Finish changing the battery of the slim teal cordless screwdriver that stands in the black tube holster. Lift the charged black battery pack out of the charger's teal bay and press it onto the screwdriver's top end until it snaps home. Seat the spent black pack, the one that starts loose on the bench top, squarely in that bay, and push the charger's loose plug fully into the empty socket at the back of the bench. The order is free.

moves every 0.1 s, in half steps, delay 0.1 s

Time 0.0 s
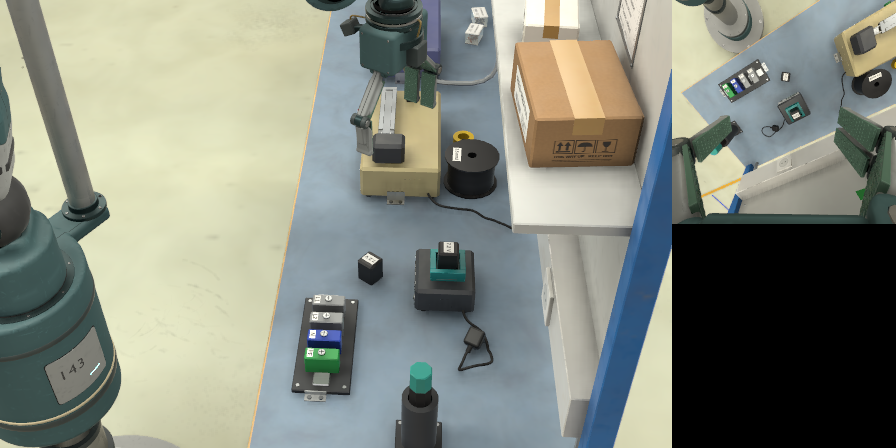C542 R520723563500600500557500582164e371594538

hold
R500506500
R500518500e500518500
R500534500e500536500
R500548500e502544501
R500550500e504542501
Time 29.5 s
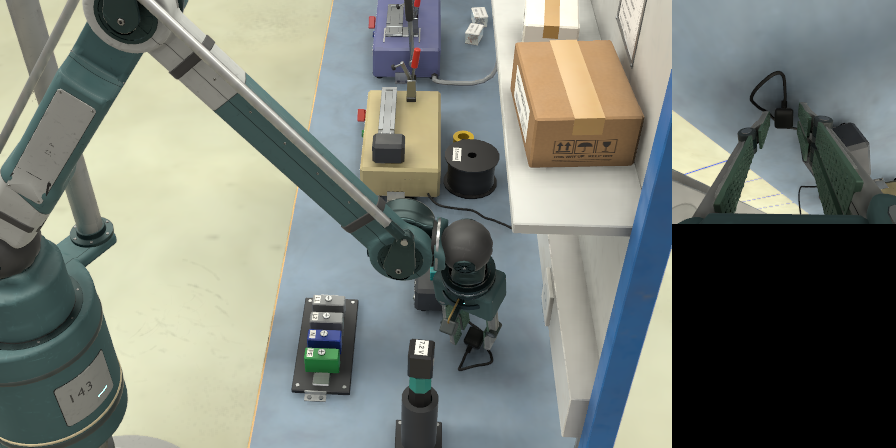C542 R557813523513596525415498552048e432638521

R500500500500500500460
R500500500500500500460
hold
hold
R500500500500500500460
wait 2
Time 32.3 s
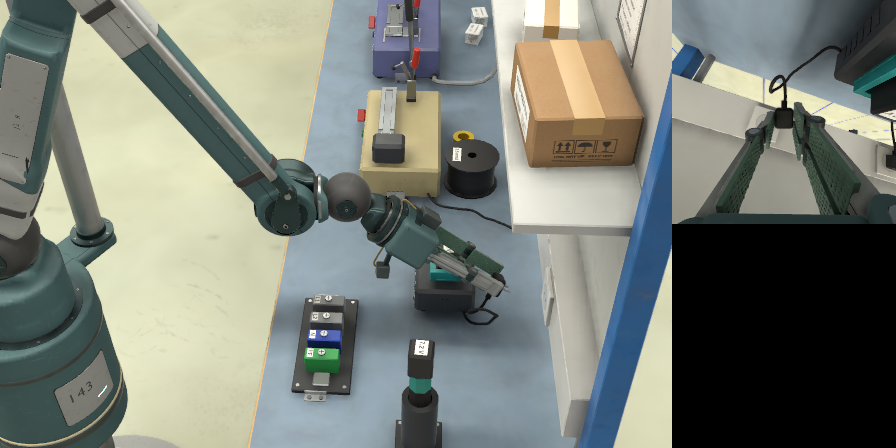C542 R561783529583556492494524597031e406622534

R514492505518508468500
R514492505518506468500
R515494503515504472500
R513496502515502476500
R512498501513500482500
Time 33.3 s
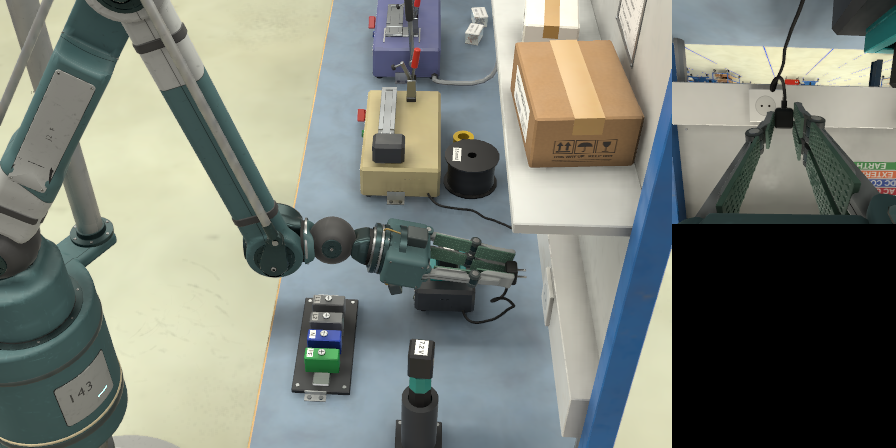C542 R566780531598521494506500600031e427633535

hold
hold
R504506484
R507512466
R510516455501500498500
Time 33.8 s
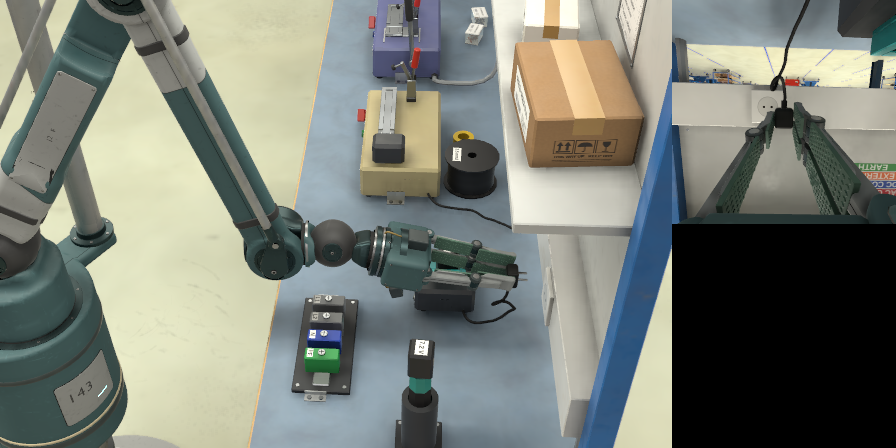C542 R567781528598521494506500600031e428634534

R510516455
R517512466
R521506481
R521502491
R519500494
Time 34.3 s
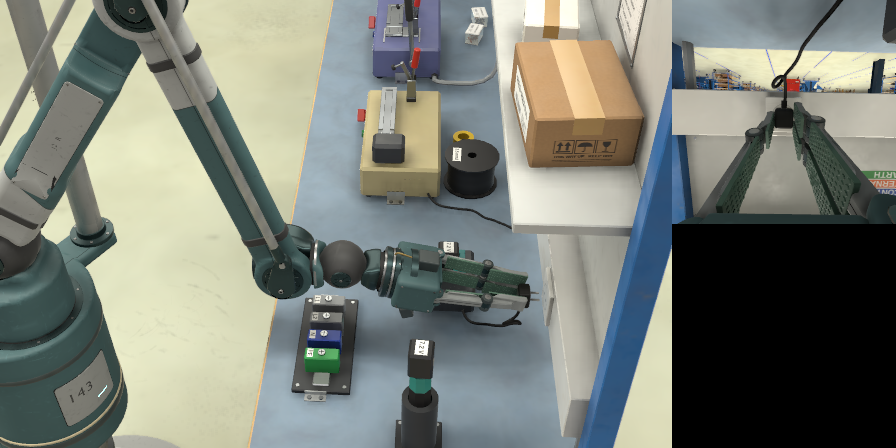C542 R571784520598521494506500600031e433638528

R517500497498502499500
R516500499
R513500499
hold
hold
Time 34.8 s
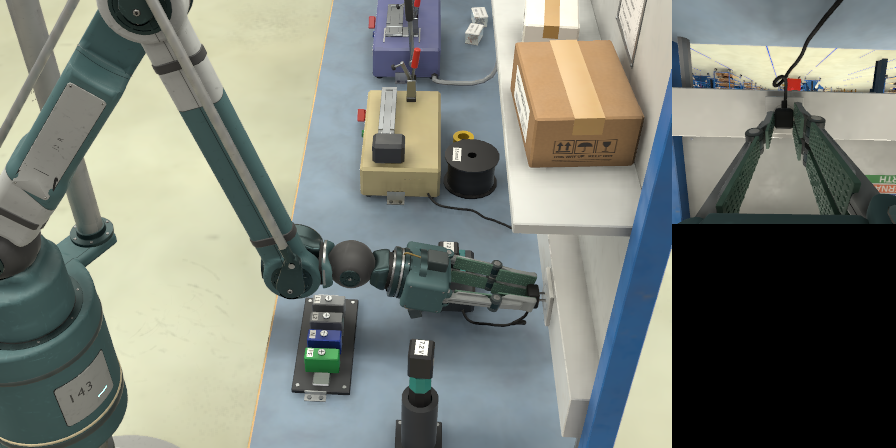C542 R575784520598520493507500600032e434638529

R508502499
R514502498
R520502497
R521502498
R521502498
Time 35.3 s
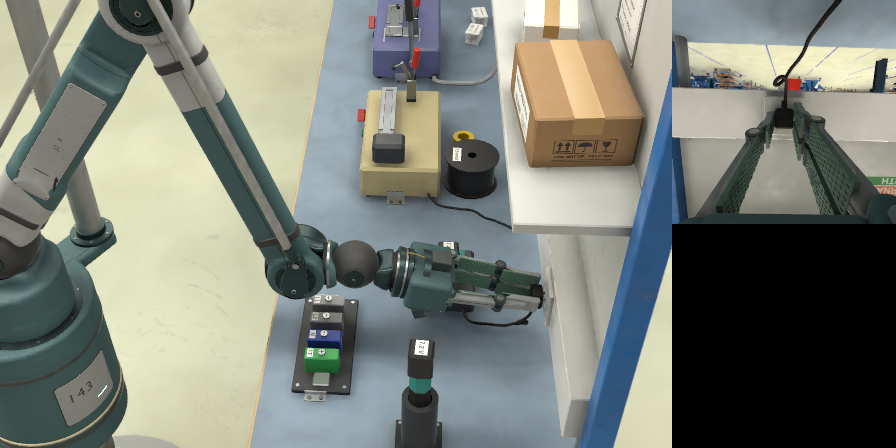C542 R576784520598520493507500600031e435639529

R522502496
R522502496
R521502498
hold
hold
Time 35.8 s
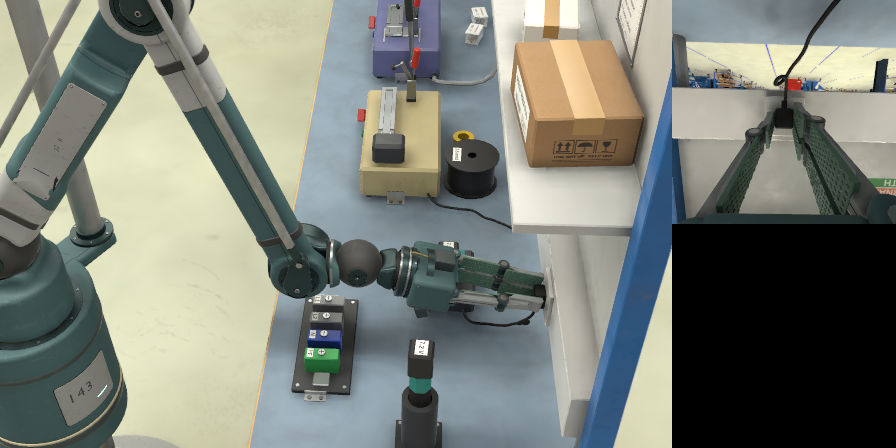C542 R578784520598521493507500600032e435639529

R511502498
R504502498
R498502499
R496502499
hold
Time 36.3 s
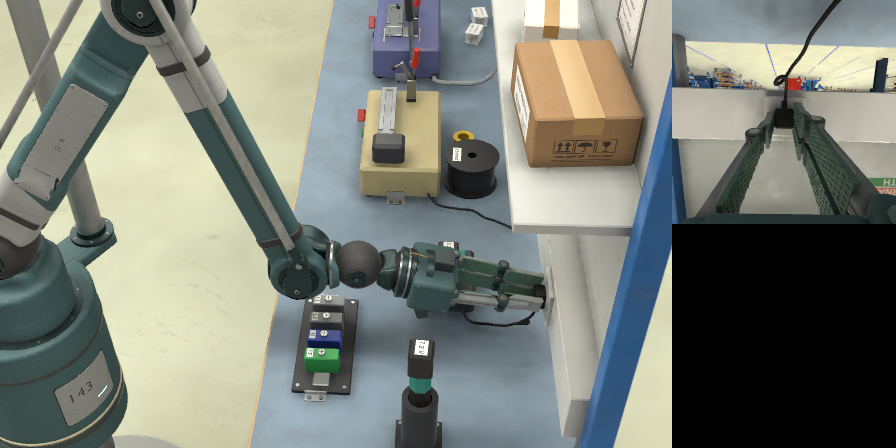C542 R578784520598520493507500600031e435639529

hold
R500500500500500500500
hold
hold
hold
hold
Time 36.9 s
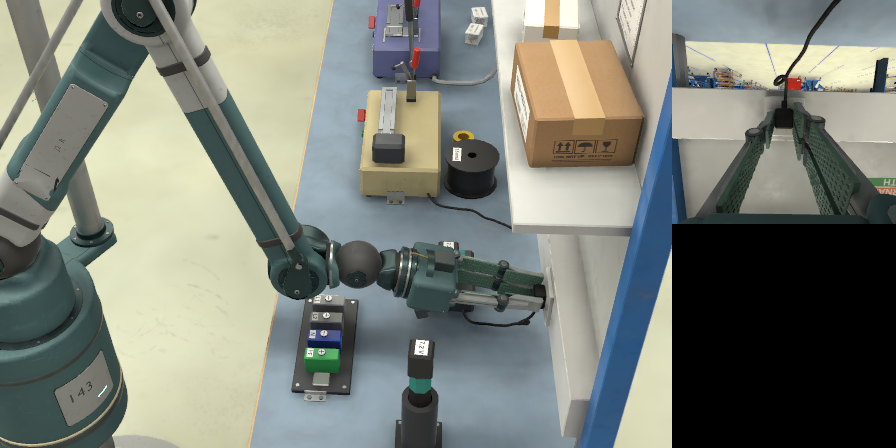C542 R578784520598520493507500600031e435639529

hold
hold
hold
R500500500500500500529
hold
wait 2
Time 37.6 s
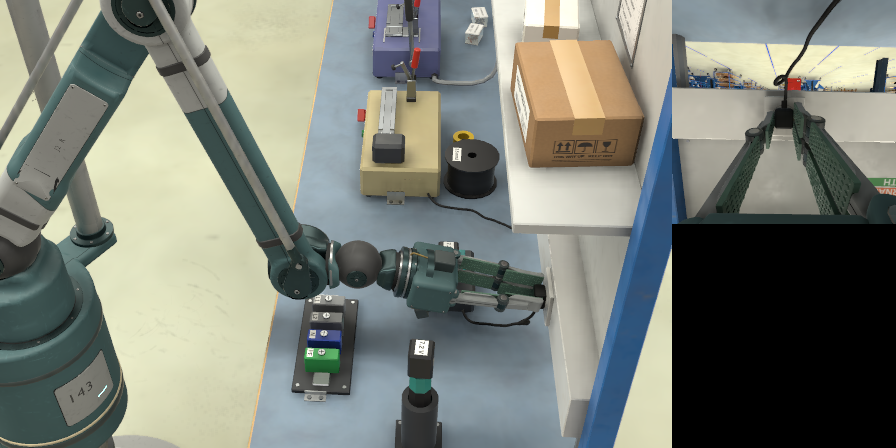C542 R578784520598520493507500600031e435639529

hold
hold
hold
hold
R494500501
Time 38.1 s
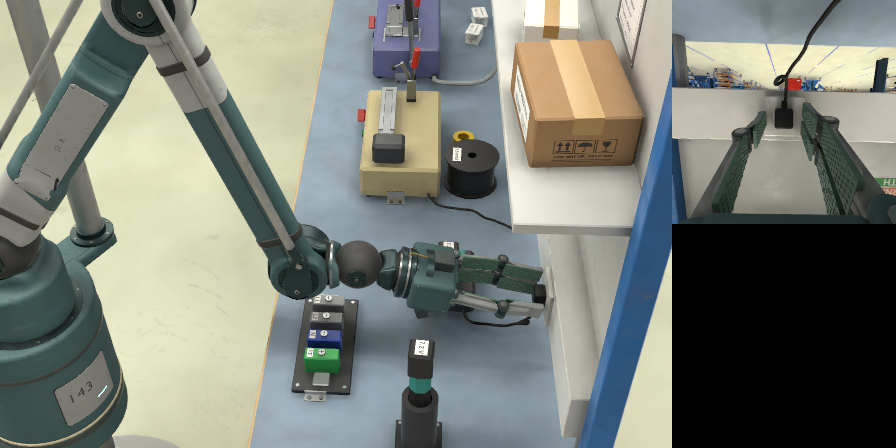C542 R578784520598520493507500600061e435639529

R473500500
R449498503
R433488504499498502500
R429476506
R435464505
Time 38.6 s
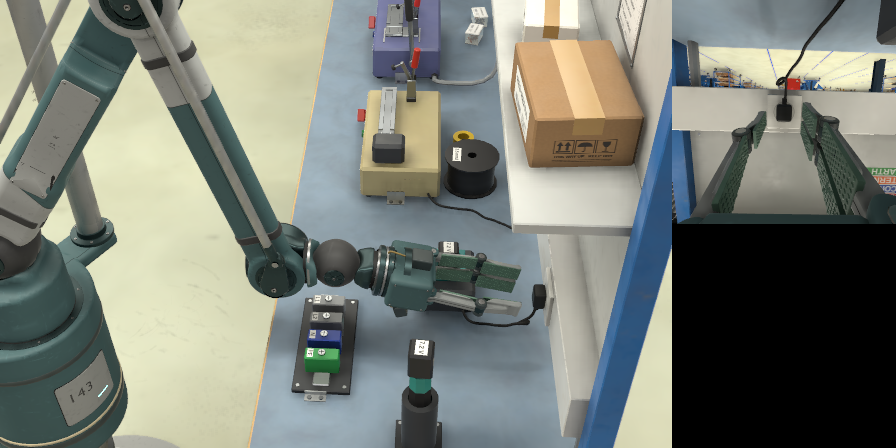C542 R566782520598520494506501600061e431636529

R450462504
R464468502
R477480501
R490490500
hold
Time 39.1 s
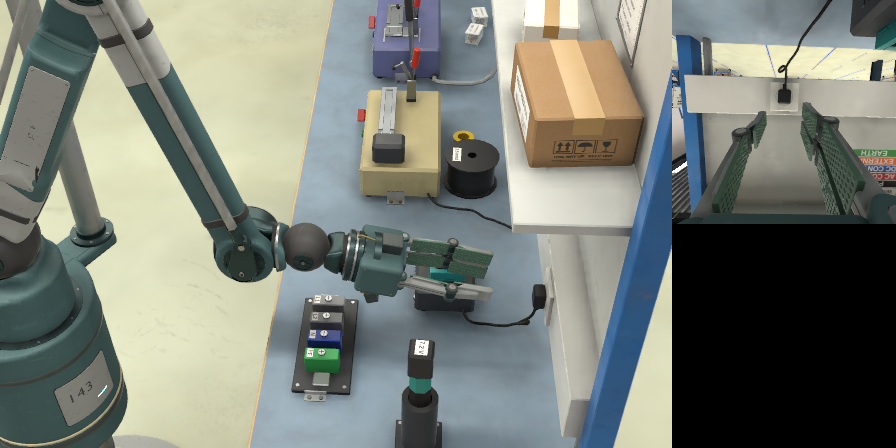C542 R555774521598521494506501600061e417628529

hold
hold
hold
hold
hold
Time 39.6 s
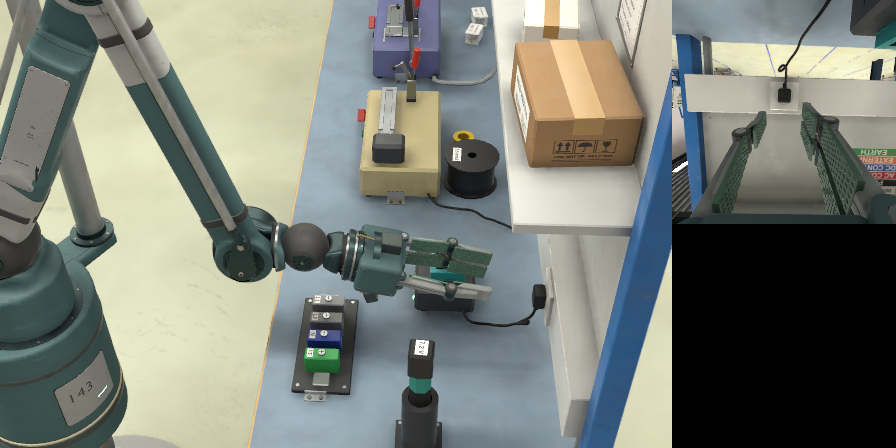C542 R555774521598521494506501600061e417627529

hold
hold
hold
hold
hold
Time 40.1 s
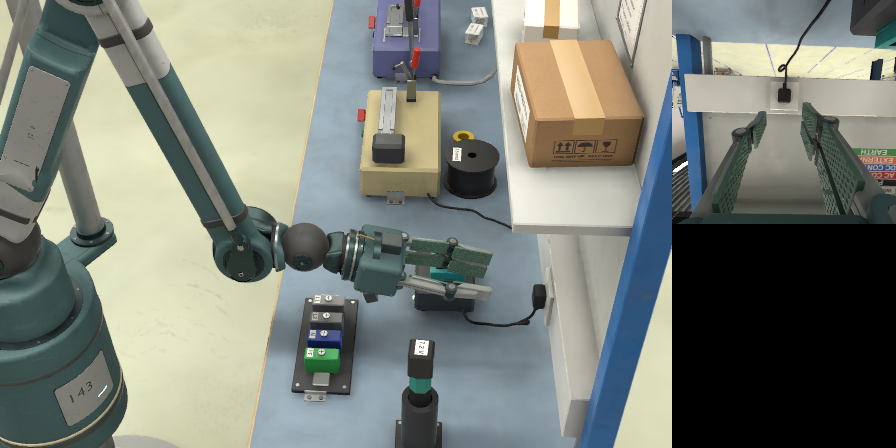C542 R555774521598520494506501600061e417628529

hold
hold
hold
hold
hold
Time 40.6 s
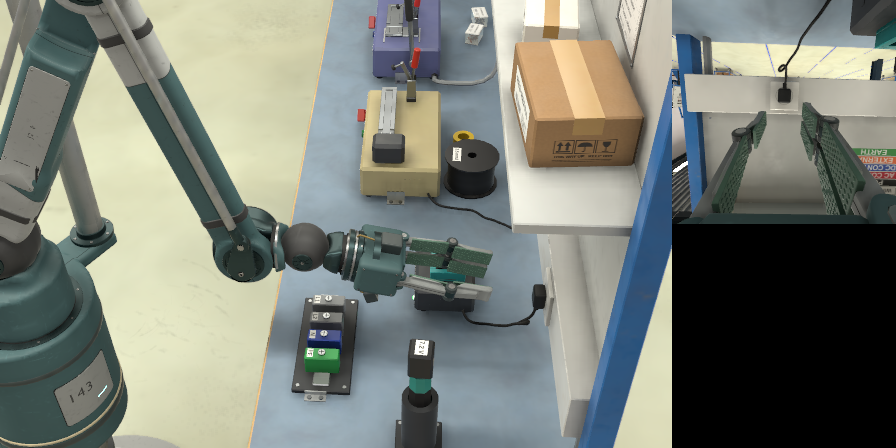C542 R555774521598520494506501600061e417628529

done
